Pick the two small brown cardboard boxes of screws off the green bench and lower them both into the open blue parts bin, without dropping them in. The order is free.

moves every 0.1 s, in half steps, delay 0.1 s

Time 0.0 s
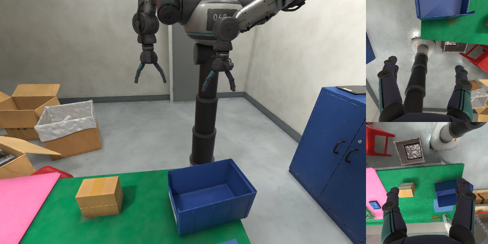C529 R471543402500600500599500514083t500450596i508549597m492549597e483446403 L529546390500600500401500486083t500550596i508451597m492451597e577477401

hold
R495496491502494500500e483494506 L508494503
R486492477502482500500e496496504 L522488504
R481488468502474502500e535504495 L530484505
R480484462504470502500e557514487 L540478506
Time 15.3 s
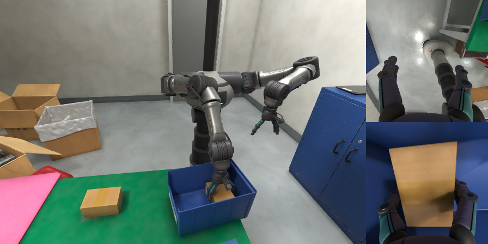C529 R533626348510598482404505472075t500456596i508542597m492542597e516549398 L581593398500600500401500486083t500550596i508451597m492451597e624539432

R500494500t500499500
R500466500t500501500e494474503
R500436502t500499500i500502500m500502500
R500414502t500496500i500505500m500505500
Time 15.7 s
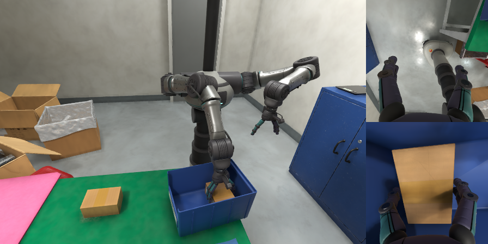C529 R533621348510598481404505472078t500455596i508544597m492544597e515543399 L581593398500600500401500486083t500550596i508451597m492451597e624539432

R500402500500502500500
R492406499500510500500
R478418500500520500500t500499500
R458440500500528500500
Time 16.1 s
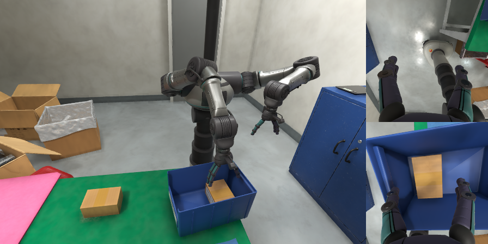C529 R532601348509598481403505477083t500450596i508549597m492549597e515532405 L581593398500600500401500486083t500550596i508451597m492451597e624539432

R440464498500534500500
R430482497500536500500
R426494499500536500500
R426500499500536500500
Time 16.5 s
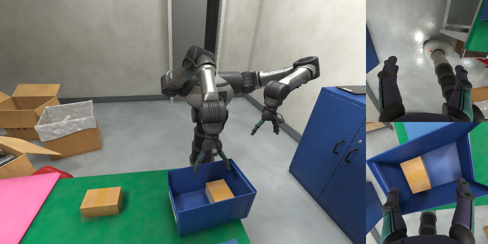C529 R518594348504598479400505502083t500450596i508549597m492549597e511527406 L581593398500600500401500486083t500550596i508451597m492451597e624539432

R426502499500536500500
R424502497500536500500e471492491
R424502497500536500500
R424502499500536500500
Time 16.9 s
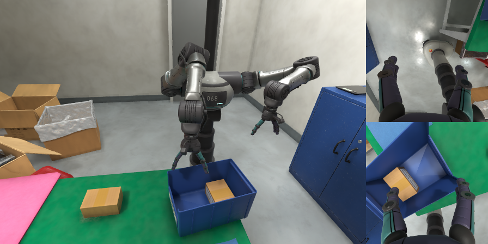C529 R502594347499598479405505530083t500450596i508549597m492549597e505525404 L581593398500600500401500486083t500550596i508451597m492451597e624539432

R426502499500536500500
R426500499500536500500
R426500497500536500500
R426502497500536502500
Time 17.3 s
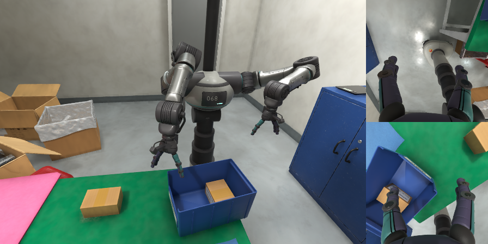C529 R485594347493598480417506555083t500450596i508549597m492549597e500526402 L581593398500600500401500486083t500550596i508451597m492451597e624539432

R426502499500536502500e482516482
R426504499500534500500e480518482
R426508497500534500500
R426514497500536500500
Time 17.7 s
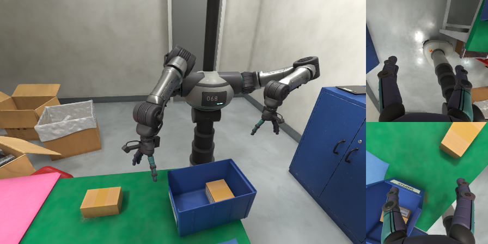C529 R468595346488598482434505575083t500450596i508549597m492549597e495529398 L581593398500600500401500486083t500550596i508451597m492451597e624539432

R428520497500536500500e474534475
R432528497500536500500
R434532498500536500500
R434534498500536500500
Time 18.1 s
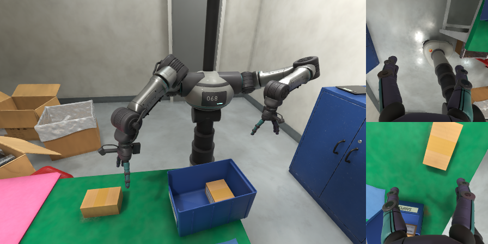C529 R453600345484598487457505590083t500450596i508549597m492549597e488538392 L581593398500600500401500486083t500550596i508451597m492451597e624539432

R436536500500536502500
R444532499500530502500
R456524498500524500500
R476514500500514500500
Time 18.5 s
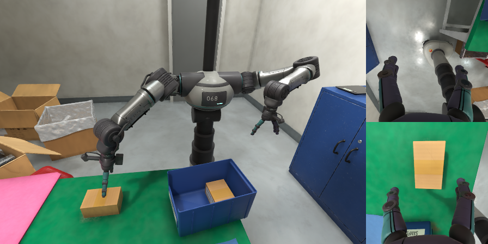C529 R440608345480598491481505598083t500450596i508549597m492549597e480547389 L581593398500600500401500486083t500550596i508451597m492451597e624539432

hold
hold
hold
R496526498
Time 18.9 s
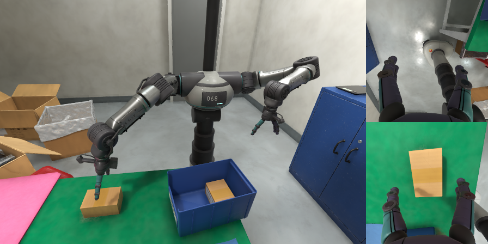C529 R438609345480598492485505599083t500450596i508549597m492549597e479548389 L581593398500600500401500486083t500550596i508451597m492451597e624539432

R492554497
R490562497
R490558497t500502500i500498500m500498500
R492548497t500505500i500495500m500495500
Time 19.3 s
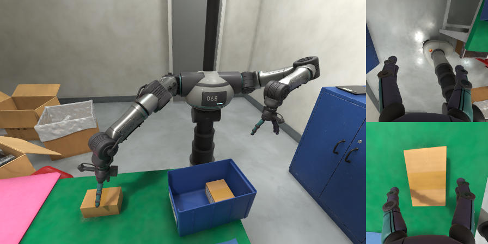C529 R436620344480598492485505599083t500450596i508549597m492549597e476557388 L581593398500600500401500486083t500550596i508451597m492451597e624539432

R496536498t500507503i500495502m500495502
R498518498t500500499i500500499m500500499
R500504500t500501500i500500499m500500499
R500500502t500509501i500493501m500493501
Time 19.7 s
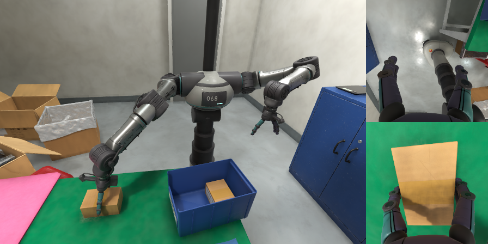C529 R435626344480598492485505599080t500454597i508545598m492545598e474562388 L581593398500600500401500486083t500550596i508451597m492451597e624539432

Rt500499499i500501499m500501499
Rt500501499i500498500m500498500
Rt500496498i500498499m500498499
Rt500498499
Ri500496500m500497500
